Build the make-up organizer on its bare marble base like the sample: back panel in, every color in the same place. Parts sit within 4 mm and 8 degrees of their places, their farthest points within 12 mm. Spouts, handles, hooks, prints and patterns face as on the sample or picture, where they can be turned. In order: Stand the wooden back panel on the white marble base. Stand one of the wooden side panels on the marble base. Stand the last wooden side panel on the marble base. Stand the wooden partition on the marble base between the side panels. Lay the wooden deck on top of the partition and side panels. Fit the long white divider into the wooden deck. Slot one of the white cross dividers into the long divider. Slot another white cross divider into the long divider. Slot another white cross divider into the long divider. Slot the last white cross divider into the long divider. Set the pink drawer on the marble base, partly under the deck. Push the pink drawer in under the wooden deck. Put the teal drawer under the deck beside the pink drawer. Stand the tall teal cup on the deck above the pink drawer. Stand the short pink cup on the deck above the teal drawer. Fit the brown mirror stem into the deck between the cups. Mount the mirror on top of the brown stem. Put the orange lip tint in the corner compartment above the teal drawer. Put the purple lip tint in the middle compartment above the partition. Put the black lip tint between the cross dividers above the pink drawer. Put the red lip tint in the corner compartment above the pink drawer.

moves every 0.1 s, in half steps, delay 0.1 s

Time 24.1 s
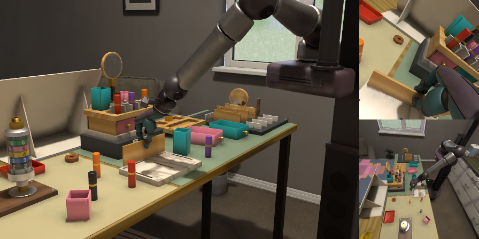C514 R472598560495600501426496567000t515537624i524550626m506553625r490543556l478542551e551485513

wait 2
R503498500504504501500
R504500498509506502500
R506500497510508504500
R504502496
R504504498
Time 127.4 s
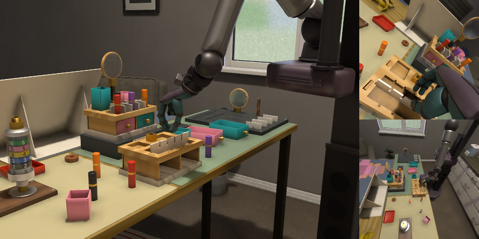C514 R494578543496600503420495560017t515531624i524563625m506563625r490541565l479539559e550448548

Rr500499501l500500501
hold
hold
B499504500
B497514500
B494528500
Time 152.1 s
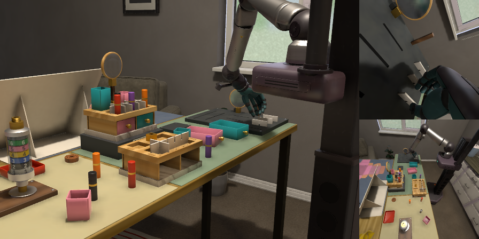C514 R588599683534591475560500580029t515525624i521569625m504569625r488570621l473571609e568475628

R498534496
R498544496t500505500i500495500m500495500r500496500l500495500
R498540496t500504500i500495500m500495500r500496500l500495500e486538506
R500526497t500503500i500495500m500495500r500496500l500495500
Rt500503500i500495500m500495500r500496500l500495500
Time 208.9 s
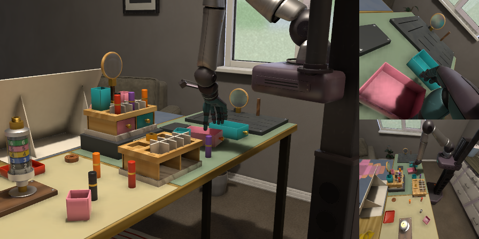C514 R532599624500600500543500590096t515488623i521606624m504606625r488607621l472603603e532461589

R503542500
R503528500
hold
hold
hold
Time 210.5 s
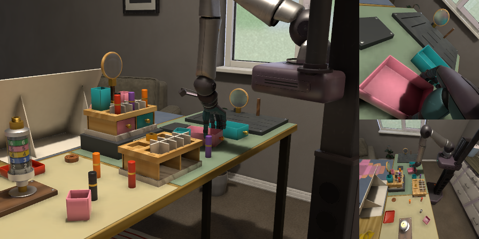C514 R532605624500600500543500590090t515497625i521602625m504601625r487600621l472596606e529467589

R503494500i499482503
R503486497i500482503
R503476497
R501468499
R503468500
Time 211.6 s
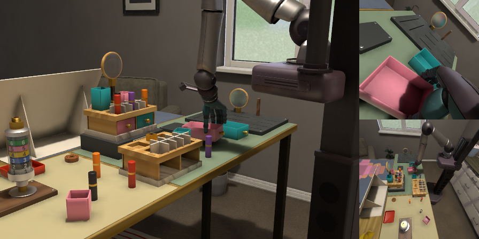C514 R532600624500600500543500590089t515496625i521601626m503600626r487600621l472597606e531461589

R501446496
R501412487
R500394473
R498386452
R496386434500502500500
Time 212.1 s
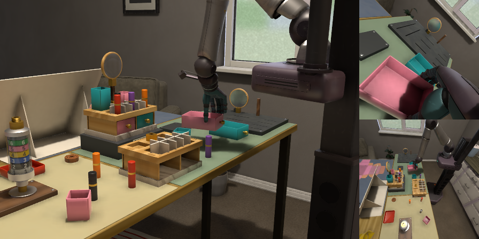C514 R532586621500600500543500590089t515496625i521601626m503600626r487600621l472597606e538451586

R494398412
R492410397500504500500
R491426386
R489438376
R489452370499502501500e522470438
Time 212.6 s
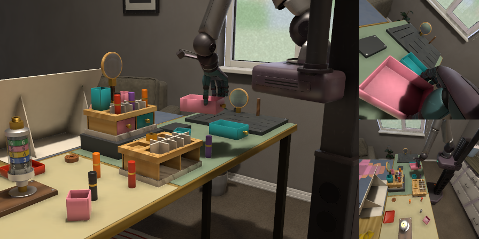C514 R530567602500600501545499590089t515496625i521601626m503600626r487600621l472597606e550434575

R488462366500504500500e512480440
R489470365
R488472363500504500500
R489474362
R486476362499504501500
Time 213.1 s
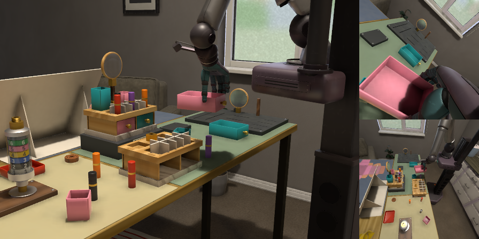C514 R527560575500600502547499588089t515496625i521601626m503600626r487600621l472597606e553430563

R489476362
R488476363t499531500i499485503r501494501
R489480362500502500500
R489486362500502500500
R489502362500504500500
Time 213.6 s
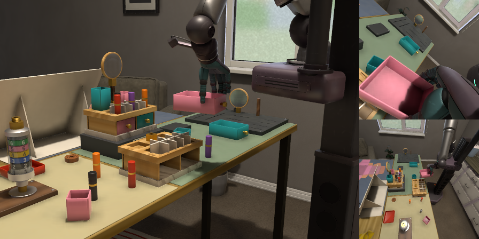C514 R524555547499600502548499588089t515497625i521602625m503600626r487600621l472597606e550431554

R489518365e446542434
R489544373500504500500e438558429
R490566384e433570425
R492590405
R494608424499502501500
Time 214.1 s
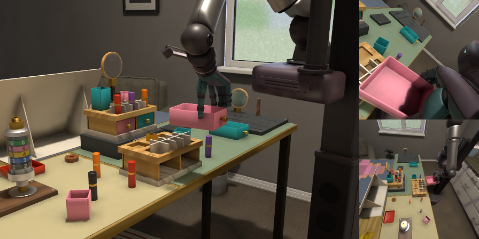C514 R521562520500600502550498586089t515497625i521602625m503600626r487600621l472597606e539440541

R498622443500504503500
R498628458
R500626473e451602447
R501618484e461592456
R503598494e472578466
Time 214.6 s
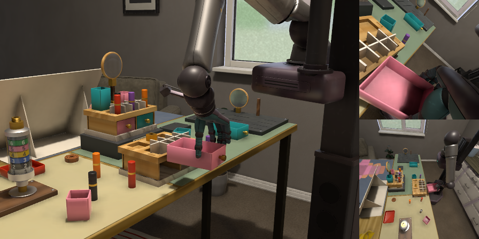C514 R520590510499600503552498585089t515497625i521602625m503600626r487600621l472597606e524464526

R503576497e479562475
R501546499e487540488
Re494520492
R501506501
hold
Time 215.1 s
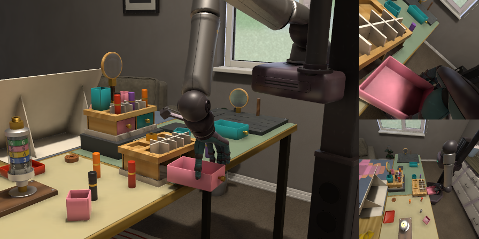C514 R520600509499600503552498585089t515497625i521602625m503600626r487600621l472597606e521472523

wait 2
R500498500
R499498499499502501500
R493498502
R492498506
R486498512
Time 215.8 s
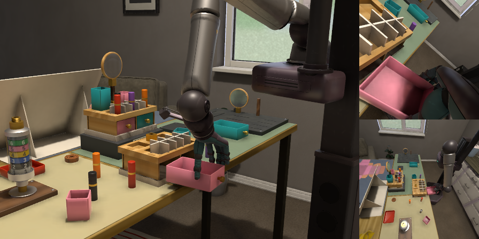C514 R519600509499600502553499585089t515497625i521602625m503600626r487600621l472597606e521472523

R486498515
R488498516
R492498514
R496498513
R499498513
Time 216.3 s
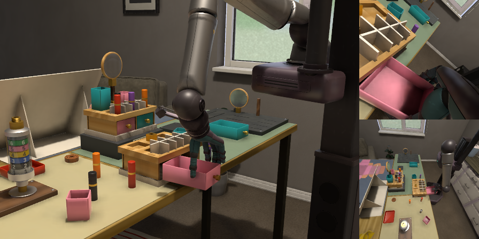C514 R516600512498600502553499585089t515497625i521602625m503600626r487600621l472597606e521472525

R499498513
R498498511
R493498507
R489498506500504500500
R483498503500508500500
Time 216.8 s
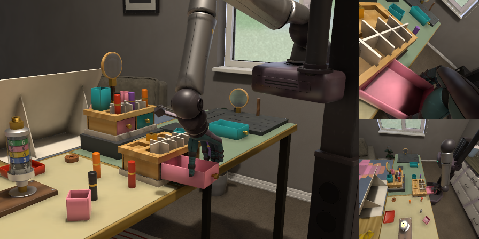C514 R515600514498600502553499585089t515497625i521602625m503600626r487600621l472597606e520472527

R477498501500514500500
R475498501500516500500
R475498501500516500500
R482498502500512500500
hold
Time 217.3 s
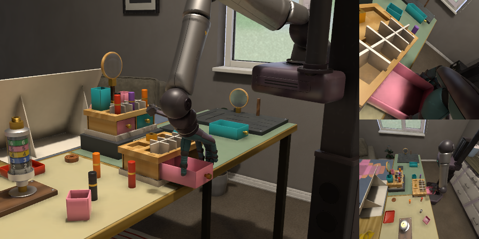C514 R510600514499600502561499579089t515497625i521602625m503600626r487600621l472597606e519474530

hold
hold
R496498504500500503500
R485500511500502503500
R471500522e499502507
R460500531
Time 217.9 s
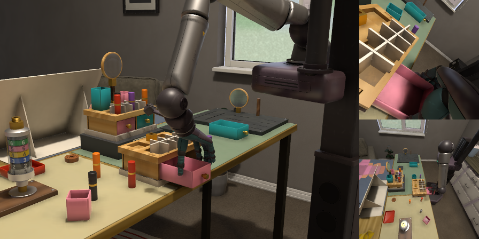C514 R508600515498600502562500578089t515497625i521602625m503600626r487600621l472597606e518475531

R456500536
R459500536
R467500530
R477500522
R486500512500500503500
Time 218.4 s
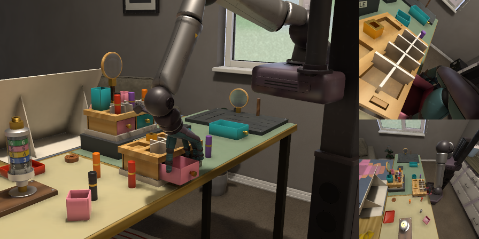C514 R500601522498600502563500578089t515497625i521602625m503600626r487600621l472597606e517476535

hold
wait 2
Rt500523501i500487503m501493500r500496501
Rt500507501i500496501m500498500r500499500
Rt500499500i500501500m500501500r500501500l500501500
Rt500497500i500502499m500503500r500503500l500503499
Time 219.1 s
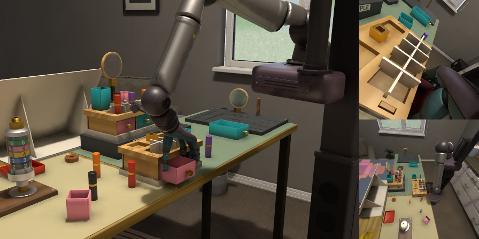C514 R498601523498600502563500578090t515496624i521603625m504601626r487601621l472597606e517476535

Rt500496500i500502499m500504500l500504498
Rt500494499i500502499m500504500r500505500l500506497
Rl500505497
Ri500501500
R504498498
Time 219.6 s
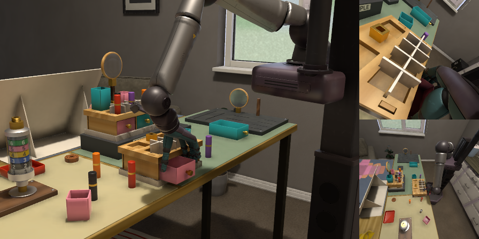C514 R498601523497600502563500578096t515489623i521605624m503605626r487607621l472603603e517476535

R521500486499500499500
R543500469m501501500
R564500448499498499500
R574500432499498499500e511496456
R555506417e509512446
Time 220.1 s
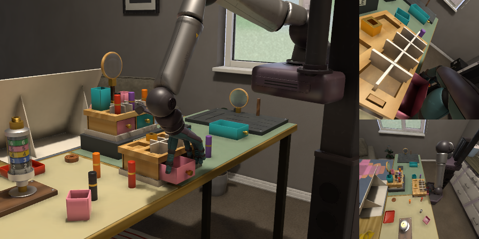C514 R505601517498600501562500578096t515488623i521606624m504606626r487607621l473602604e518475531

R523514407497498497500e505534445
R487518417e500548453
R462516441e496550469
R448510479499500499500e493538490
R443506515e489528512
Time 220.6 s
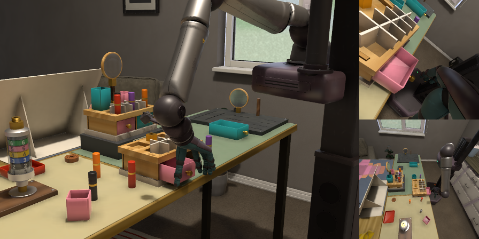C514 R507603502499600500562500579096t515488623i521606624m504606626r487607621l473602604e518481523

R438500541e488518522
R437500551
R444498546
R456498536
R474498522i501499501
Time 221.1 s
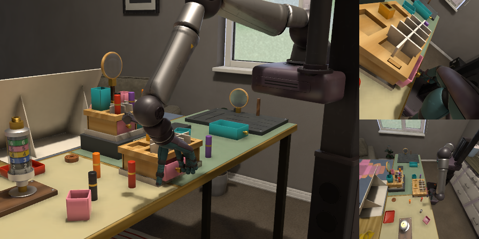C514 R495604508500600500562500579096t515488623i520607624m504606626r487607621l473602604e516485527

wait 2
Ri501500500
hold
Ri501501500
Ri501502500
hold
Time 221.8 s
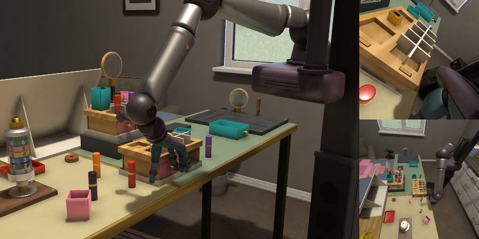C514 R491604511500600500562500579096t515488623i521605624m504606626r487607621l473602604e516486529

R508498494
R522494485
R527480479
R522458485i499501500
R517432502
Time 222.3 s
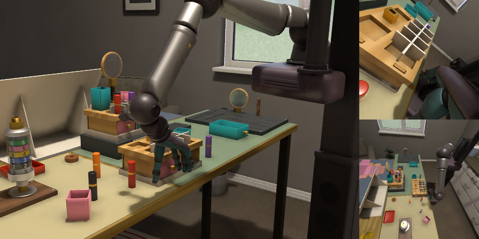C514 R494603508500600500562500579096t515488623i522605625m504606626r487607621l473602604e516484528

R516410523e518422525
R526404551e523406540
R540412578e529400554
R551430604e531406567
R558450619e533418571
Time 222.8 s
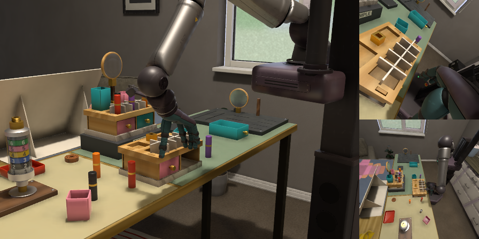C514 R500584519499600499562501579096t515488623i521605624m504606626r487607621l473602604e521464537

R563468626e531430570
R566482632501502499500e530442568
R566490632e528452564
R566496632e528460561
R566498632e528464558
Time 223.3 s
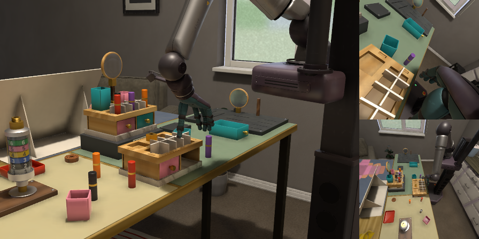C514 R511580543500600500562501578096t515488623i521605624m504607626r487607621l473602604e527453548

R567500633
R567502633
R566502632
R567502630
R567500630
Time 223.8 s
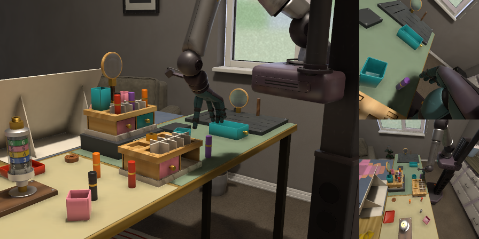C514 R525581573500600500562500578096t515488623i521605624m504607626r487607621l473602604e534446564

R567500630e526486549
R566500632501502501500
R566502632
R566502632
R567502630
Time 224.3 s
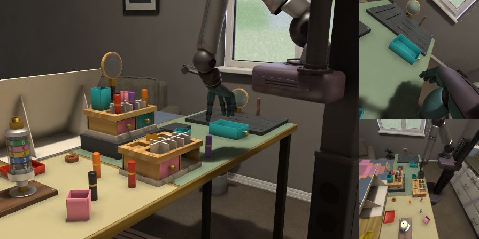C514 R537582597500600500563500578096t515488623i521605624m504607626r487607621l473602604e538444572

R567502630
R566504632501502499500e519508556
R566508632
R565514631
R566522629
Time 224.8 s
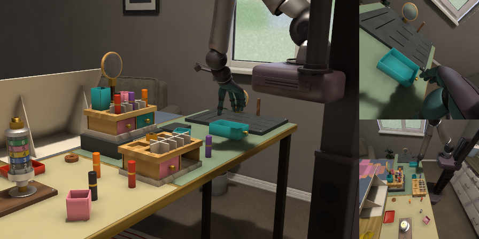C514 R550583624500600500563500577096t515488623i521605624m504607626r487607621l473602604e543445585

R561534622
R557550610
R544560582
R529564551
R514552524
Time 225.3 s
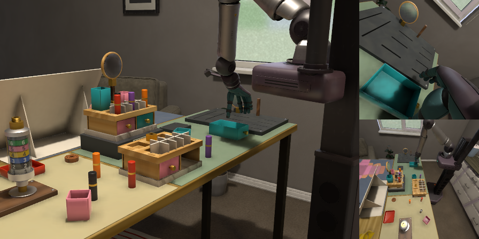C514 R561593648500600500563500577096t515488623i521605624m504607626r487607621l473602604e544457601

R506532508
hold
hold
hold
hold
hold
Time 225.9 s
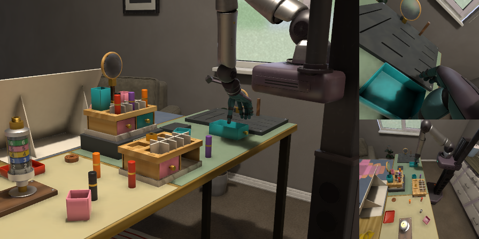C514 R561597649500600500564500577096t515488623i521605624m504607626r487607621l473602604e542461603

hold
R501500499
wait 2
R501520499e484522499
R501538499
R501546499
R501542499
R503528497
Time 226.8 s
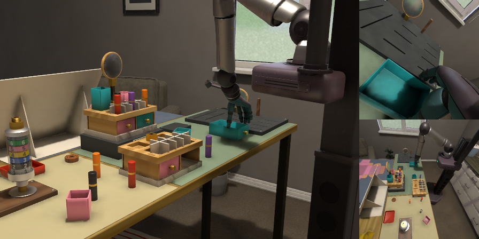C514 R561603649500600500564500577096t515488623i521605624m504607626r487607621l473602604e539466603

hold
hold
R503500500
hold
R503498500499500501500
hold
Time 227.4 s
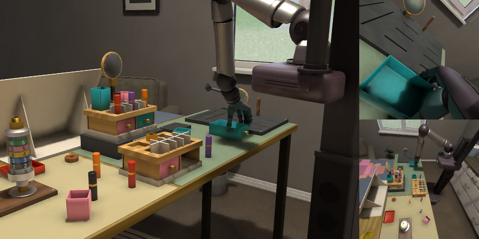C514 R561606648500600500563500577096t515488623i521605624m504607626r487607621l473602604e537469604

hold
hold
Rt500505501i500492501m500495499r500494500l500495503
hold
Rt500506501i500493501m500495500r500495500l500495502
Rt500502500i500501500m500494500r500494500l500495502
